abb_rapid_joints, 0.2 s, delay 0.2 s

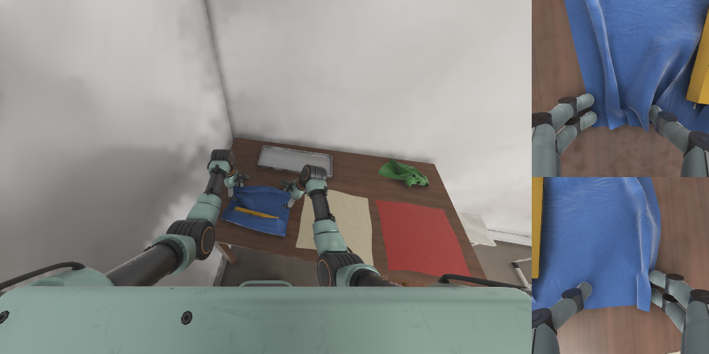R joints 15 -9 77 10 -86 13, 520 -95 820, 10 33 -94, 98 -21 3, 66, tips 0 -43 146, 12 42 147, -12 39 146. L joints 29 -8 58 -2 -89 -7, 559 140 818, -3 -10 -99, -98 20 1, 60, tips 0 40 145, 12 -39 146, -12 -36 146. Torso joints 808. Base. Head 0 55. Camera 124 0 1558, 57 0 -82, 0 -100 0
T_ROB_R: MoveAbsJ [14.6,-9.1,77.4,10.2,-85.5,13.1], vmax, fine, tool0;
T_ROB_R: g_MoveTo 65.9;
T_ROB_R: Set_thumb [0.0,-42.9,145.7];
T_ROB_R: Set_index [11.5,41.5,146.9];
T_ROB_R: Set_middle [-11.5,38.8,146.3];
T_ROB_L: MoveAbsJ [29.4,-8.4,57.7,-1.6,-88.6,-6.9], vmax, fine, tool0;
T_ROB_L: g_MoveTo 60.3;
T_ROB_L: Set_thumb [0.0,40.0,145.0];
T_ROB_L: Set_index [11.5,-39.1,146.5];
T_ROB_L: Set_middle [-11.5,-35.8,145.7];
Set_torso [807.5];
Set_base [0.0,0.0,0.0];
Set_head [0.1,54.9];

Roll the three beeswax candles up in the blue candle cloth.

T_ROB_R: MoveAbsJ [15.8,-8.9,75.6,9.9,-84.9,13.1], vmax, fine, tool0;
T_ROB_R: g_MoveTo 31.2;
T_ROB_R: Set_thumb [0.0,-21.6,142.3];
T_ROB_R: Set_index [11.5,24.5,144.5];
T_ROB_R: Set_middle [-11.5,22.5,144.3];
T_ROB_L: MoveAbsJ [31.0,-8.3,54.9,-1.4,-87.6,-6.8], vmax, fine, tool0;
T_ROB_L: g_MoveTo 30.2;
T_ROB_L: Set_thumb [0.0,21.1,142.5];
T_ROB_L: Set_index [11.5,-24.4,144.8];
T_ROB_L: Set_middle [-11.5,-21.9,144.3];
Set_base [0.1,0.0,0.0];
